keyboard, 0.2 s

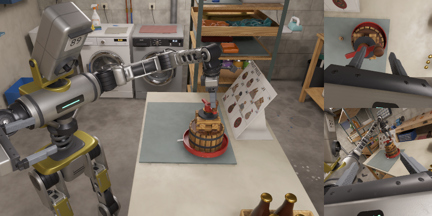R -321 423 546, 69 7 72, 68 25 -69, 110. L 214 551 943, 15 99 -3, -23 0 -97, 60. Base. Camera 836, 0 53 85, 100 0 0

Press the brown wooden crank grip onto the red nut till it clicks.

L> a21 r27 w4 k1 l1
